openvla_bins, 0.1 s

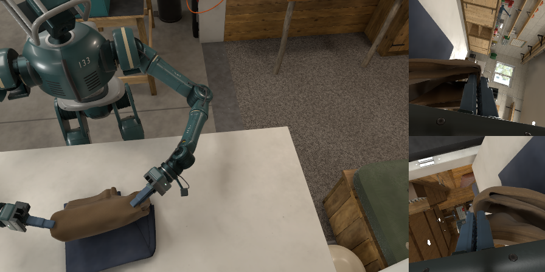R -455 263 901, 96 24 14, -25 52 82, 4. L -215 211 950, -70 67 -24, -14 -45 -88, 4. Base. Camera 1086, 0 -58 -82

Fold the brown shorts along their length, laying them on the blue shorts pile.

129 133 128 128 128 128 0 129 133 129 128 128 128 0 128 128 128
